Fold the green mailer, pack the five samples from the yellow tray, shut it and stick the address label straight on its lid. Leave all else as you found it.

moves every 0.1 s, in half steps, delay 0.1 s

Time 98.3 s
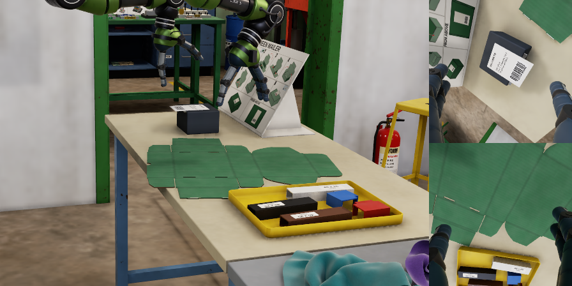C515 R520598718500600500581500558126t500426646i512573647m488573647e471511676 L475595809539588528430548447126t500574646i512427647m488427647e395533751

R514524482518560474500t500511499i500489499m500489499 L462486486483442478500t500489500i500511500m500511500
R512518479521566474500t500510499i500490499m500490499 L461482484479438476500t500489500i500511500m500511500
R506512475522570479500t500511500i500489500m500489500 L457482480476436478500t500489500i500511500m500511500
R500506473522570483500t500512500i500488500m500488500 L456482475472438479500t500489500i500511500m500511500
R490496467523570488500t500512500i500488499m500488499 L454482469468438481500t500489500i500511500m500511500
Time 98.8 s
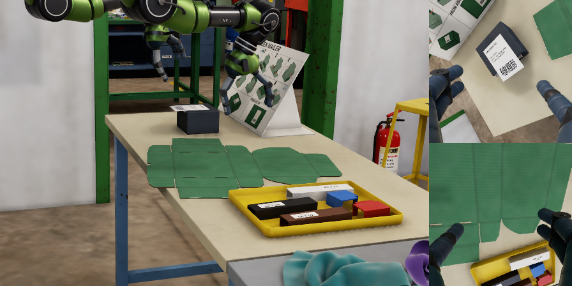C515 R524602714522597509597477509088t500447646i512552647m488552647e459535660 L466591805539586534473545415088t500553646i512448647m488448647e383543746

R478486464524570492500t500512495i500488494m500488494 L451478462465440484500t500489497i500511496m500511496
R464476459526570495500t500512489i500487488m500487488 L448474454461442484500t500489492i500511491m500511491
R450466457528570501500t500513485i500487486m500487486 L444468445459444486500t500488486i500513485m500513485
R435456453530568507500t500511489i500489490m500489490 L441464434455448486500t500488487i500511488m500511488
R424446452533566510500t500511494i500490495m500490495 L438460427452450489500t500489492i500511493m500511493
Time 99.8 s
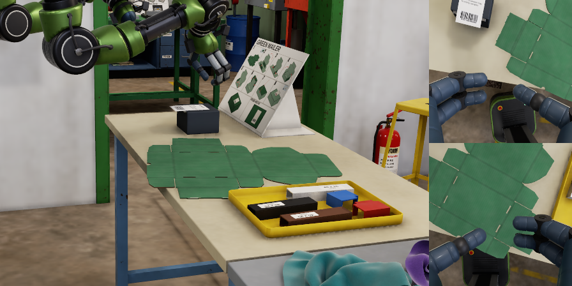C515 R497582696526594524561504420027t500477627i512521629m488521629e423556631 L444577779536593506544488411028t500523630i512477631m488477631e361554732

R463472488t500500503i500501502m500501502
Rt500501500i500498500m500498500
R498500501t500497502i500502501m500502501 L500500500
hold
hold
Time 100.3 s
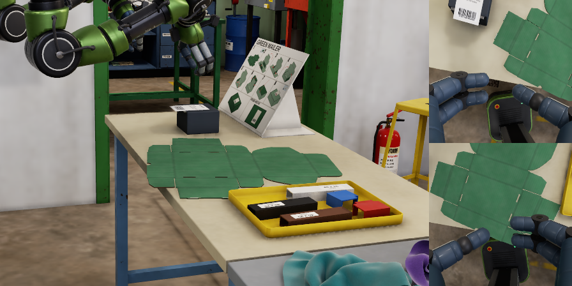C515 R490577695523593528552513416025t500478629i512520630m488520630e415557627 L444577779536593504544487411027t500522630i512479631m488479631e360554731

hold
R496498495 L495498496
R496498495 L495498496
hold
hold
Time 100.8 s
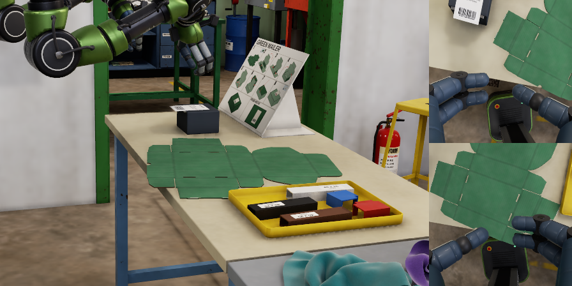C515 R490577694523593528552513416027t500477629i512521630m488521630e414557627 L443577779536593505544487411027t500522630i512479631m488479631e360554731

hold
B501504494
B502511480
B504520463
B505527450
B507533439
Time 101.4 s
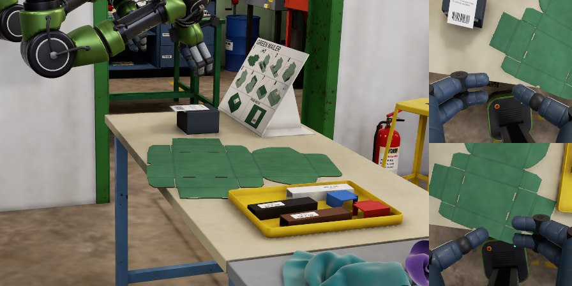C515 R490577690524593527547513413027t500477629i512521630m488521630e411557628 L449577777536593503539488409027t500522630i512479631m488479631e362554735

B508537433
B509538430
B508536432
B507532439
B506527450
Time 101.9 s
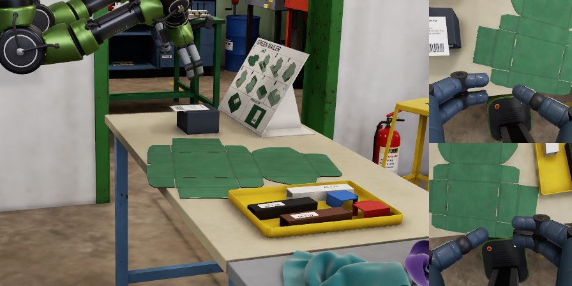C515 R487577677530593520525513404027t500477629i512521630m488521630e395557634 L468577772536593493516487402027t500522630i512479631m488479631e375554750

B504520464
B502511480
hold
hold
hold
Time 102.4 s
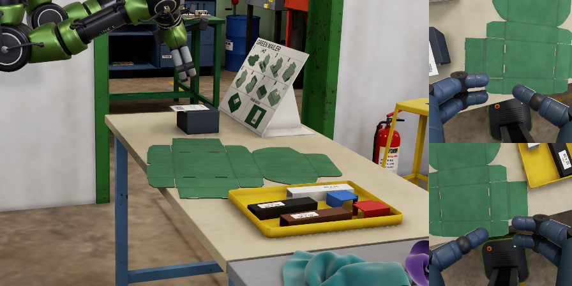C515 R485577671532593517514513402027t500477629i512521630m488521630e389557639 L477577767535593489504487401027t500522630i512479631m488479631e382554756

hold
hold
hold
hold
hold
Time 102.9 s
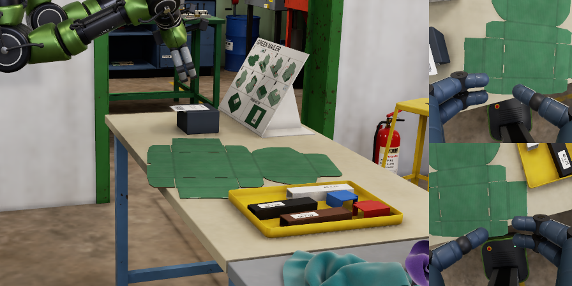C515 R486577670532593517514513402027t500477629i512521630m488521630e389557639 L477577767535593490504487401027t500522630i512479631m488479631e381554756

hold
hold
R499502498 L499502498
R497514500e503514500 L497514500e503514500
R498530501e503532500 L498530501e503532500
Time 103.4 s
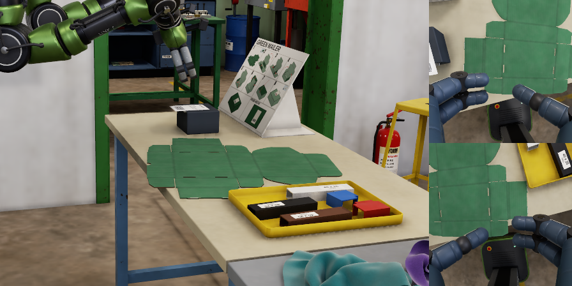C515 R486577670532593517514513402027t500477629i512521630m488521630e389557639 L477577766535593490504487401027t500522630i512479631m488479631e381555756

R497546500e502548499 L497546500e501546502
R499558498e500552500 L499558498e500552500
R499560498e498552501 L499560498e499552498
R497558500e500552500 L497558500e500552500
R497552500e502552499 L497550500e501552502
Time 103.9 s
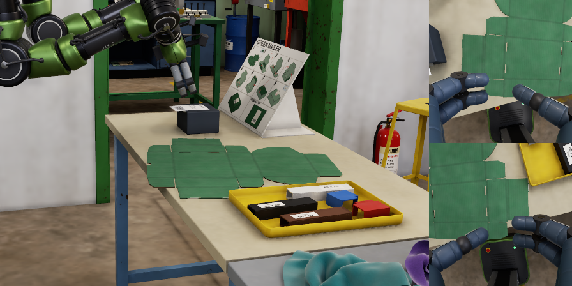C515 R486589670532593517514513402027t500477629i512521630m488521630e388568639 L477589766535593490505487401027t500522630i512479631m488479631e381566756

R497550500e503552500 L497548500e503552500
R497550500e503552500 L497550500e503552500
R499550498e503552500 L500550500e503552500
R499546498e503552500 L500548500e503552500
R499536498e507550500 L499536498e507548502
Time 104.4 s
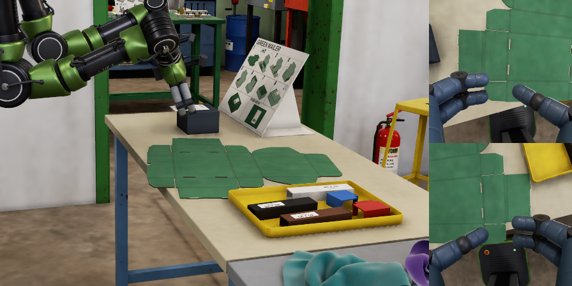C515 R485600670532593517514513402027t500477629i512521630m488521630e388580639 L477600767535593490504487401027t500522630i512479631m488479631e381577756

R498520501 L497520500
hold
hold
hold
hold
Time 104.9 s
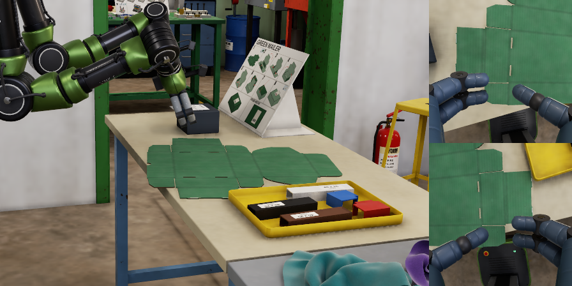C515 R486604670532593517514513402027t500477629i512521630m488521630e389584639 L477604767535593490504487401027t500522630i512479631m488479631e381581756

hold
R484534505498500511500 L483532500498500511500
R468568511498500521500 L470566503497500522500
R458594517498500531500 L458592504497500530500
R454598519497500532500 L456598505497500532500
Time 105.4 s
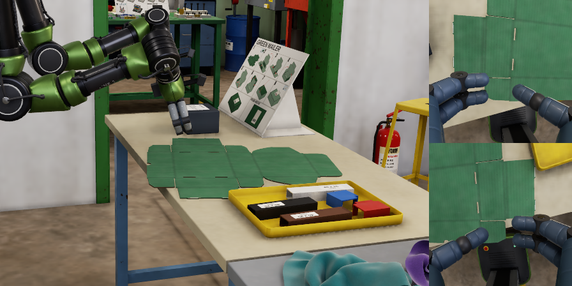C515 R481613672523596516513513402027t500477629i512521630m488521630e388584639 L473613767525596488506486401027t500522630i512479631m488479631e381581756

R454598519497500532500 L455598504497500532500
R455596516498500531500 L456596505497500532500
R462590513499500526500 L462588503498500527500
R472582509500500520500 L472580503500500520500
R482570506498500511500 L483568500
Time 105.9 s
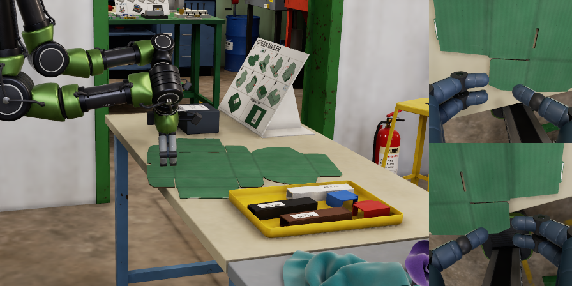C515 R472634675501599514510514401027t500477629i512521630m488521630e388584639 L464634768503599486509486401027t500522630i512479631m488479631e382581757

R491558502 L492558499501500504500
R497536500 L496536498
hold
L498502501
L498500501
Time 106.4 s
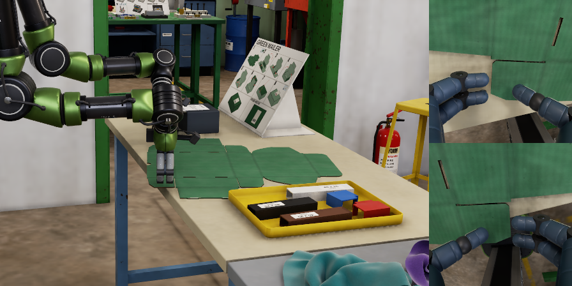C515 R471642676499599514509514401027t500477629i512521630m488521630e388584639 L463642768501599486509486401027t500522630i512479631m488479631e382581757

hold
hold
hold
R500500500 L502498499
R501500502
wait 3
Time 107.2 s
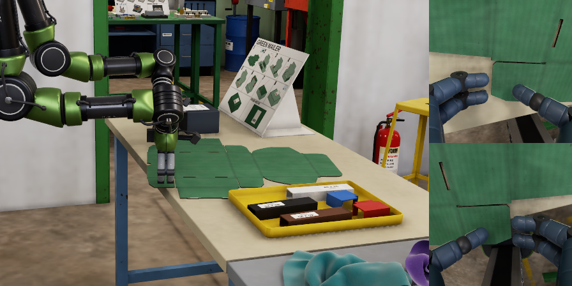C515 R472642676499599514509514401027t500477629i512521630m488521630e388584639 L463642768501599486509486401027t500522630i512479631m488479631e383581757

L500500500
R498504497 L499504498
R498508497 L499508498
R499510496 L498510497
R498510497 L498510497
R499508498 L498508497
R499506498 L497506500
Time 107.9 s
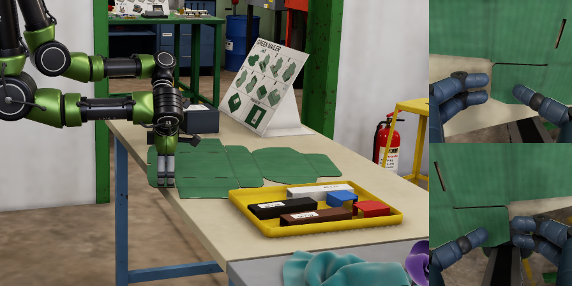C515 R472644675499599514509514401027t500477629i512521630m488521630e389584639 L463644768501599486509486401027t500522630i512479631m488479631e383581757

R499506498 L497504500
R499506498 L497504500
R497506500 L499506498
R498504501 L499506498
R498504501 L500504500
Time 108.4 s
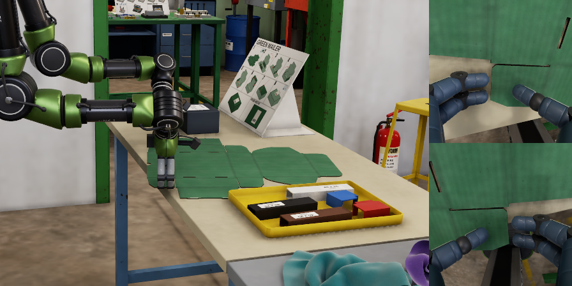C515 R472646675499599514509514401027t500477629i512521630m488521630e389584639 L463645767501599486509486401027t500522630i512479631m488479631e383581757

R498506501 L498504501
R499506498 L498504501
R499506498 L497506500
R499504498 L499504498
R497504500 L499504498
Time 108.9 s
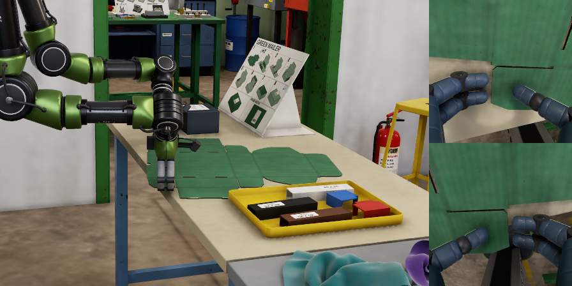C515 R472647675499599514509514401027t500477629i512521630m488521630e389584639 L463647768501599486509486401027t500522630i512479631m488479631e383580757

R497506500 L499506498
hold
R500498500 L499498498
Ri500501502 L499498498
hold
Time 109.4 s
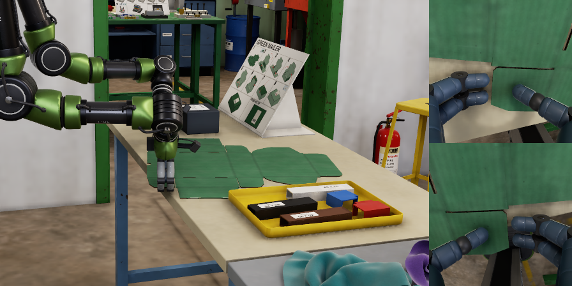C515 R472647675499599514509514401027t500477629i512521630m488521630e389584639 L463647768502599486509486401026t500522630i512479630m488479630e383580757

R497500500 Li500500501m500500501
hold
hold
R494502502i500502501 L493500498
R494502505501500502500 L489502496
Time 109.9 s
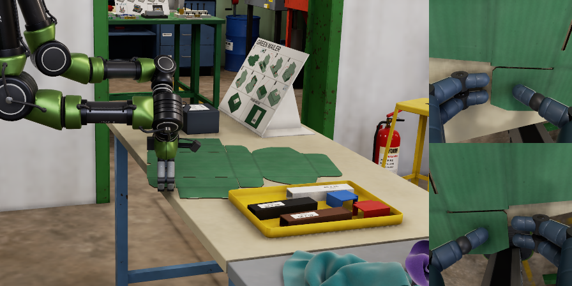C515 R472647676499599514509514401027t500477629i512521630m488521630e389584639 L463647767502599486509486401026t500522630i512479631m488479631e383580757

R493500510 L490502490
R495498516i500502502 L494498485
R496492515 L498492484498498501500
R498484511503498500500 L499484488496498501500i500499500m500499500
R499474508508498501500i500500501 L500474490493500500500
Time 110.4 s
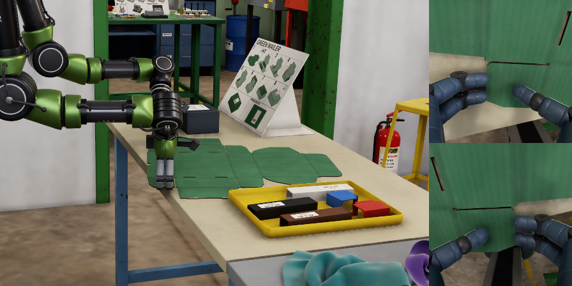C515 R471646678498599514509514401029t500477629i512523632m488523631e389584639 L462646766501599486510486401028t500522630i512477632m488477632e382581756

R499466508514500502500i500498500m500497499 L500466490486500498500i500502499m500502499
R497458512523500500500i500497499m500496499 L500458487478500497500m500503499
R496454515530500503500i500495498m500494498 L500456483470500497500i500505498m500505498
R496454521535500504500 L500456477465500496500i500506498m500506498
R496458528538500504500i500492497m500492497 L501458472462502496500i500507498m500507498
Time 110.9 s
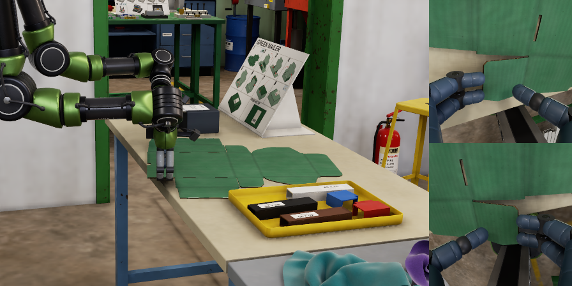C515 R471637680497595530509530405032t500477629i512526632m488526632e388584639 L463637763503595470510470405031t500522630i512474631m488474631e382580758

R495462534537500502500i500492497m500491497 L501464464463502498500i500508498m500508498
R496470541534500502500i500492498 L502470459466502498500m500508499
R495478546524500502500i500494500m500494500 L502478453476500498500i500506500m500506500
R494486549514500502500 L503486448484500499500
R494496552i500501503m500501503 L504496445i500499503m500500503
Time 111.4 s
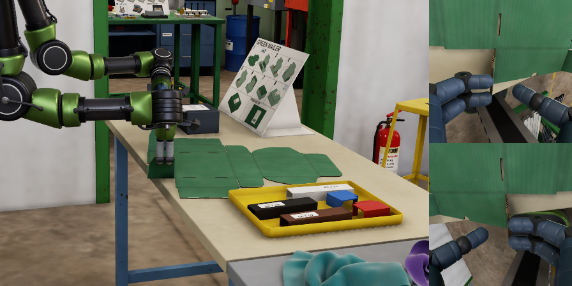C515 R470630688496587549508549413020t500477629i512515627m488514627e388584639 L463629755505587451508451413020t500522630i512485627m488485627e383580759

R493506550i500504504m500504504 L502506446i500497504m500497504
R493518548i500506505m500507505 L503518450i500494505m500494505
R495526544i500507504m500508505 L502526456i500493504m500493504
R496520541503500500500i500504501m500506502 L503522460i500496501m500495502
R494518539m500504501 L502520459i500497499m500497500
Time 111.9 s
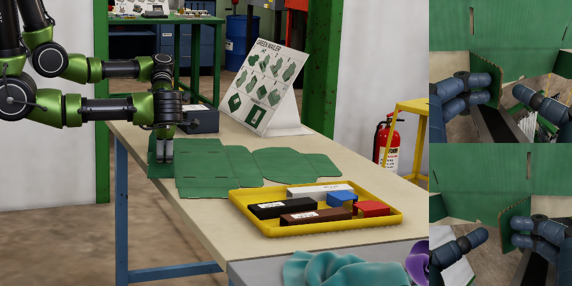C515 R469633699495587549508550414027t500477629i512521631m488521632e389584640 L465633745504587450508450414026t500522630i512480632m488480632e381581755

R492520539506500501500 L500520457496500498500m500498500
R493522538507500500500m500500499 L500522460493500498500i500499499m500499499
R495528534508500501500m500499499 L500528467492500499500
R496532528507500500500 L501532472
R497530522m500499499 L500530477494498499500i500501500
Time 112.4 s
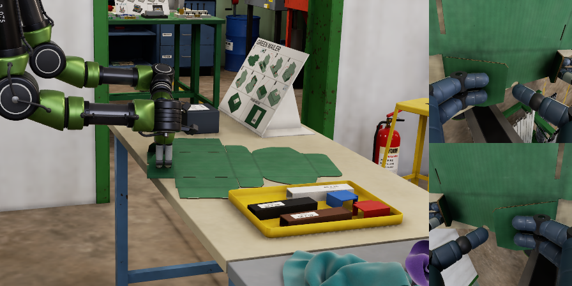C515 R468638706494585553508553416028t500477629i512522631m488522631e390584640 L465638737505585447508447416027t500522630i512478630m488478631e381581754

R496528515 L501526482
R498520511m500499500 L500522487m500501500
R498516507i500499499 L500516493502500499500
R497506502498500497500 L499506498505500496500
R498496497493500490500 L498496501508500491500i500499501
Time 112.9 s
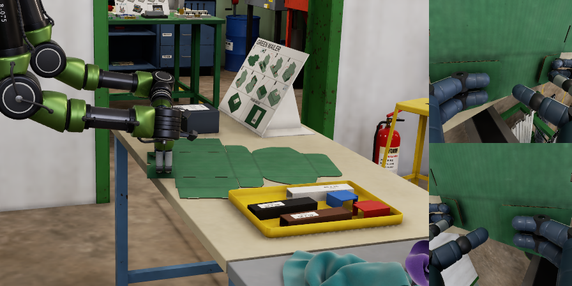C515 R468642709495584553508554416027t500477629i512521630m488521630e392584641 L465642735506584447508446416026t500522630i512480630m488479630e382581754

R498480487484502479500 L497480512520498483500
R499464476475504466500i500500501 L495464524531496472500
R499460466467506460500 L492460533539494466500
R500466460464508455500 L492466536544492462500m500500501
R504480455462512456500 L494480542545490464500
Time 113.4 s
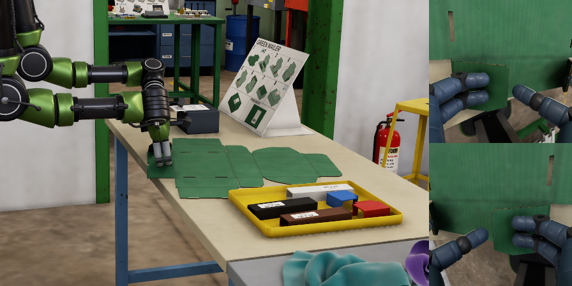C515 R469636703518592536516533407027t500477629i512521631m488521631e381584638 L465636740525592468502467406026t500522630i512479631m488479631e369584749

R508492454462514456500 L499492546546486465500
R510500453460516457500 L500500550546482465500
R508504454463516460500 L500502547543482468500
R505502466474512472500 L497502532530488477500
L496500515516494488500
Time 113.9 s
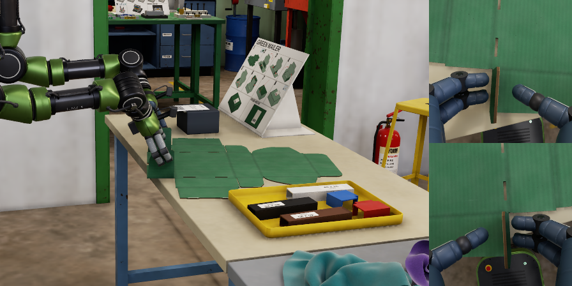C515 R471636693546589509511504401027t500477629i512521631m488521631e372583633 L466636750547588500508496400026t500522630i512479631m488479631e356584746

hold
hold
L500500500
hold
R497498500t500504500i500496500m500496500 Lt500495500i500505500m500505500
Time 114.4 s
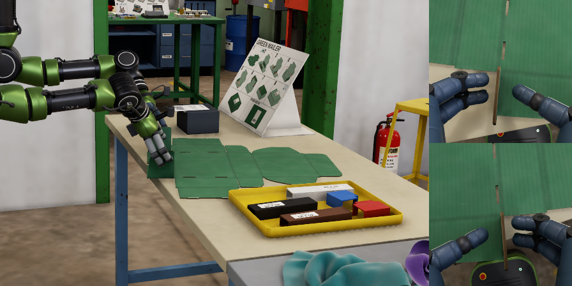C515 R472636692549587505510500400027t500477629i512521631m488521631e370583632 L466636752550587505510500400026t500522630i512479631m488479631e353584745

Rt500505500i500495500m500495500 Lm500506500
Rt500505500i500495500m500495500 Lt500495500i500506500m500506500
Rt500505500i500495500m500495500 Lt500495500i500506500m500506500
Rt500505500i500495500m500495500 Lt500495500i500506500m500506500
Rt500505500i500495500m500495500 Lt500495500i500506500m500506500
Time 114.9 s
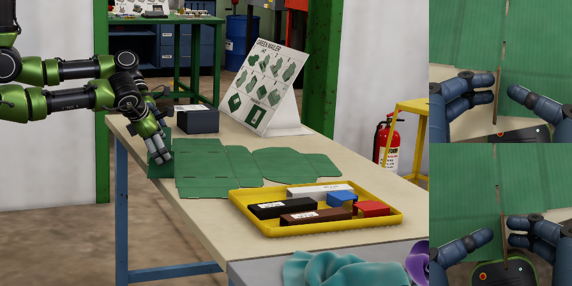C515 R472636692549587505510500400014t500484629i512515631m488515631e370583632 L466636752550587504510500400012t500515630i512486631m488487631e353584745

Rt500505500i500495500m500495500 Lt500495499i500506499m500506499
Rt500505500i500495500m500495500 Lt500495499i500506499m500506499
Rt500505500i500495500m500495500 Lt500495500i500505500m500505499
Rt500505500i500494500m500495500 Lt500498499i500501499m500502499
Rt500503498i500498498m500498498 Lt500492494i500506496m500507495
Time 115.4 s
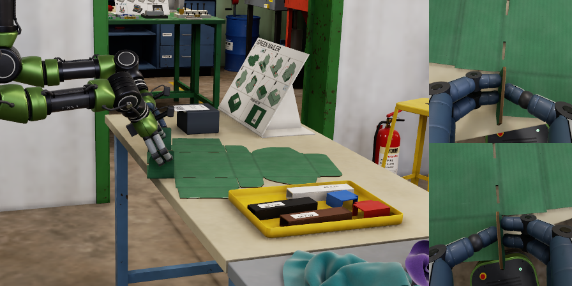C515 R472636692549587505510500400000t500491630i512508632m488508631e370583632 L466636752550587504510500400000t500510630i512493631m488493631e353584745

Rt500509493i500493495m500493495 Lt500486489i500510493m500511492
Rt500514488i500489492m500489492 Lt500485488i500512492m500513491
Rt500515488i500488492m500488492 Lm500513492
Rm500487493 Lt500486490
Ri500487493
